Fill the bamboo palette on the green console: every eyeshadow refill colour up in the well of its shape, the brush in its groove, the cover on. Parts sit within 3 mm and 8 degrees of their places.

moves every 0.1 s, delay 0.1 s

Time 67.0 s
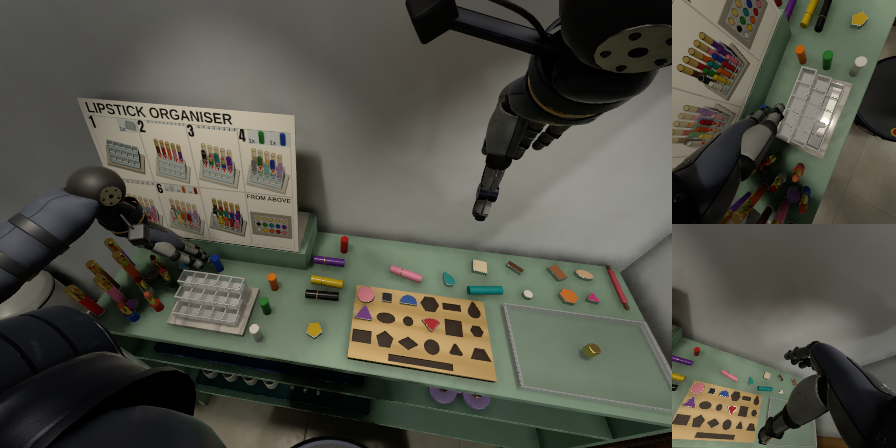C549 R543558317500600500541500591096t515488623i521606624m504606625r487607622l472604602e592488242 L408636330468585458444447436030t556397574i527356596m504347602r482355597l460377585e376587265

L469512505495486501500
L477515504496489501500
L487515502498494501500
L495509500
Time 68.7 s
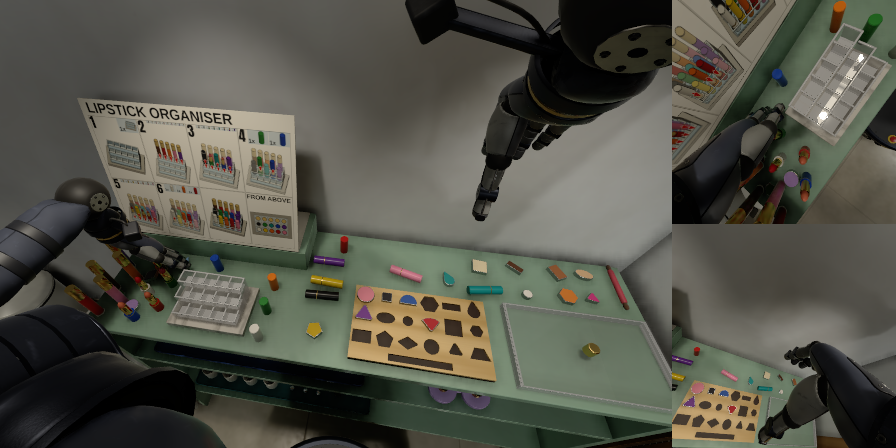C549 R543558317500600500541500591096t515488623i521606624m504606625r487607622l472604602e592488243 L397646332477582447458443430030t556397574i527356596m504346601r482355597l460377585e376589265

Lm500501502
Lm500500501
L500500499
L500500499
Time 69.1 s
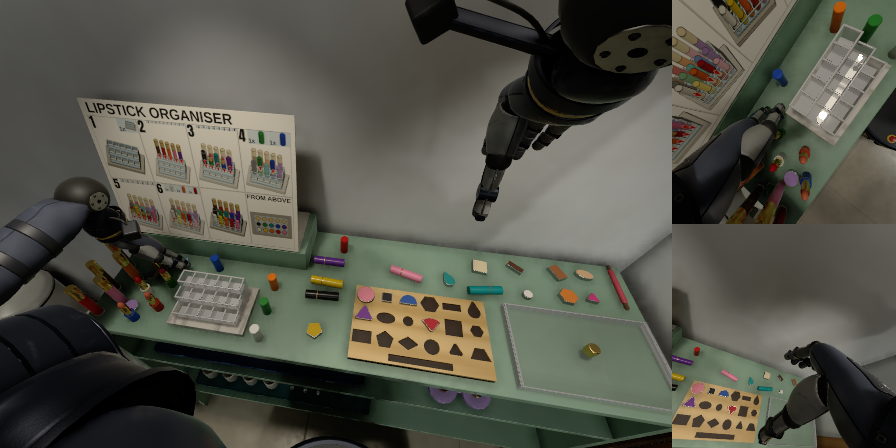C549 R543558317500600500541500591096t515488623i521606624m504606625r487607622l472604602e592488242 L397645331477582447458443430030t556397574i527356596m504347603r482355597l460377585e376589265

Lm500500499
L500501499m500499499
L499501499500501500500m500500499
L499501501500504500500
L499501504499508499500
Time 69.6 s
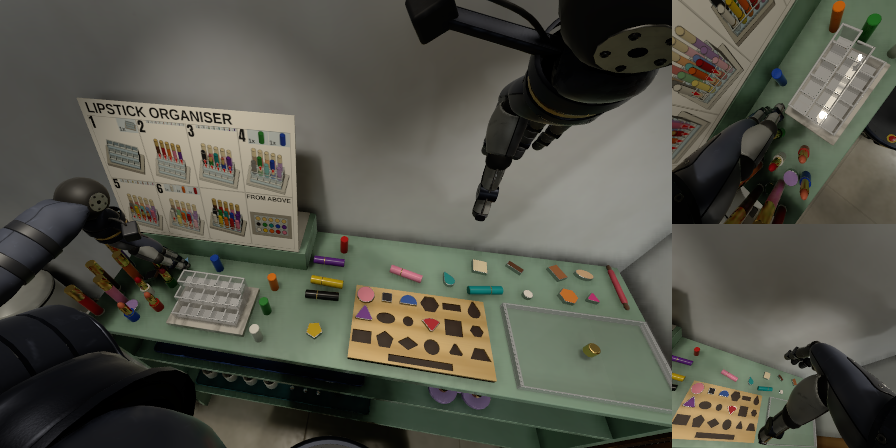C549 R543558317500600500541500591096t515488623i521606624m504606625r487607622l472604602e592488242 L397646331477582447457443430030t556397574i527356596m504346601r482355597l460377585e376589265

L499501505498509497500m500501501
L499501505498509497500m501500500
L498501504498510497500
L497501503498510497500m501500501
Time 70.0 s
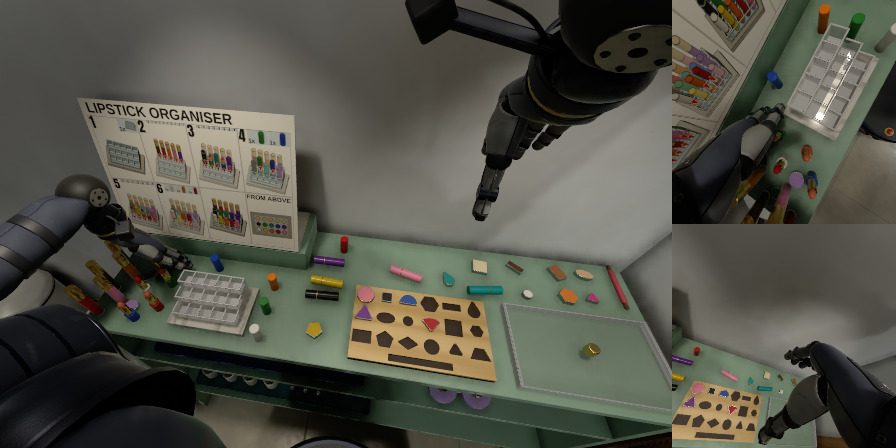C549 R543558317500600500541500591096t515488623i521606624m504606625r487607622l472604602e592488242 L396646333473582449447444437030t556397574i527356596m504347601r482355597l460377585e376588268

L496501502498510497500m501500501
L495501501498511498500m501501502
L495500500498511498500
L495500499498510499500
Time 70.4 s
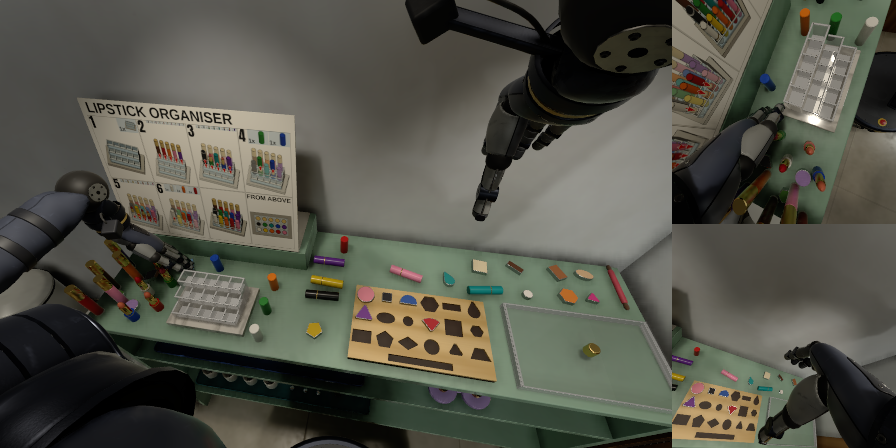C549 R543558317500600500541500591096t515488623i521606624m504606625r487607622l472604602e592488242 L394646334469582452435445447031t556397574i527356596m504345601r482355597l460377585e376586270

L494500500498511499500
L493500501498512499500
L493501502498512500500
L493501502499511500500
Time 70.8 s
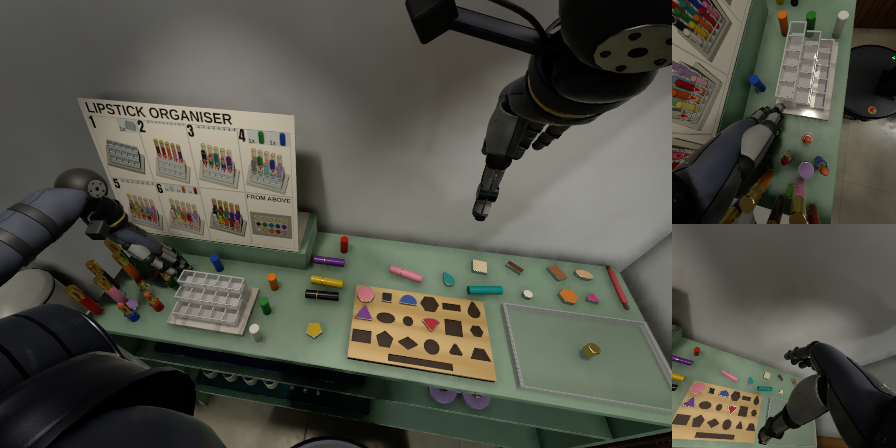C549 R543558317500600500541500591096t515488623i521606624m504606625r487607622l472604602e592488242 L391646335463582456426446461030t556397574i527356596m505346602r482355597l460377585e375584273

L493500503499511500500
L494500503499510500500
hold
hold
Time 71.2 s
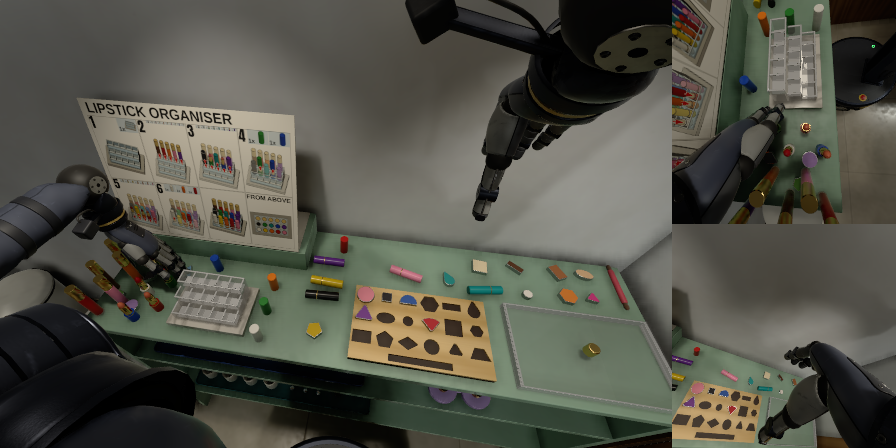C549 R543558317500600500541500591096t515488623i521606624m504606625r487607622l472604602e592488242 L388646336457582462420446474030t556397574i527356596m505346601r482355597l460377585e375582275

hold
L499498500
L499495500
L500493500m500501501
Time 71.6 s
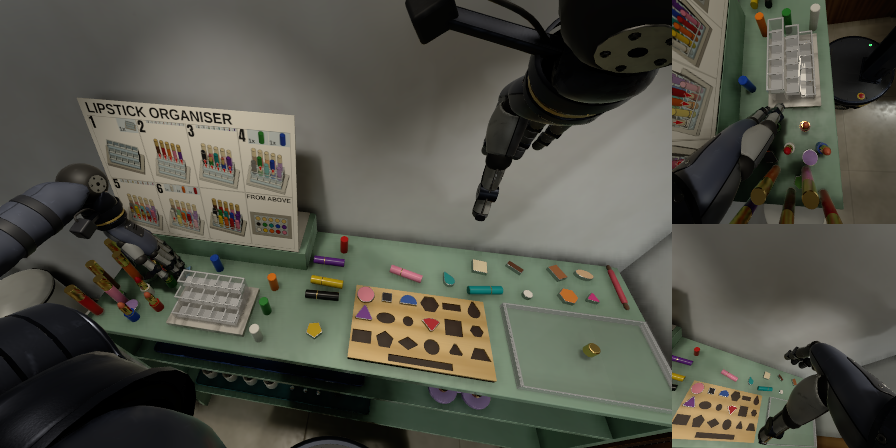C549 R543558317500600500541500591096t515488623i521606624m504606625r487607622l472604602e592488242 L388645336457582462420446475030t556397574i527356596m505347602r482355597l460377585e375582275

L501492499
L500495499m500500499
L500498500
hold
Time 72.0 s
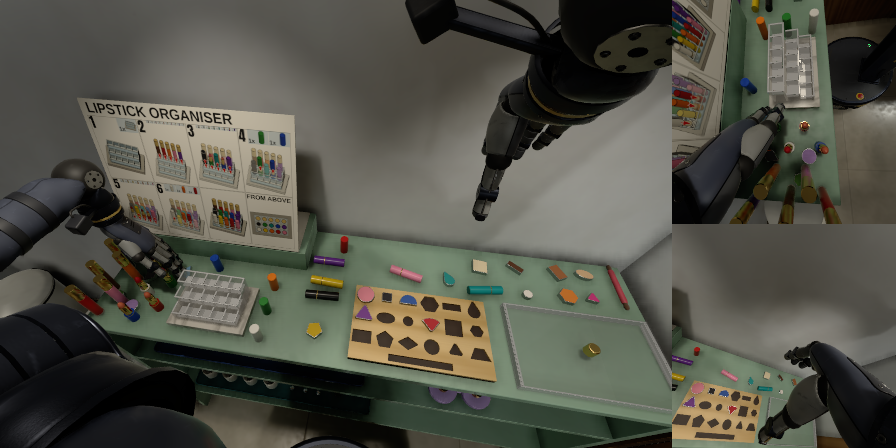C549 R543558317500600500541500591096t515488623i521606624m504606625r487607622l472604602e592488242 L388643336456581462420445475030t556397574i527356596m505347603r482355597l460377585e375582275

hold
Le499496501
Le496487503
Le495481505
